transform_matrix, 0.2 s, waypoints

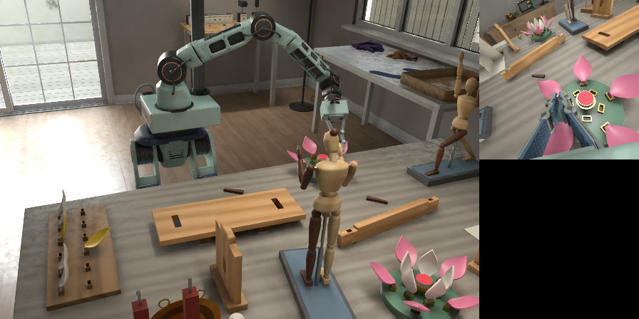R 397 520 107, 73 -24 -64, -35 -93 -6, 5. Base. Camera 1578 -352 790, -82 33 -46, 37 93 2
matrix: 0.584 -0.352 0.732 0.397 -0.268 -0.934 -0.235 0.520 0.766 -0.059 -0.640 0.107; gripper: 0.005
base: 0.000 0.000 0.000

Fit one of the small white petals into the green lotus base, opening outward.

matrix: 0.584 -0.352 0.731 0.397 -0.268 -0.934 -0.236 0.520 0.766 -0.058 -0.640 0.107; gripper: 0.029
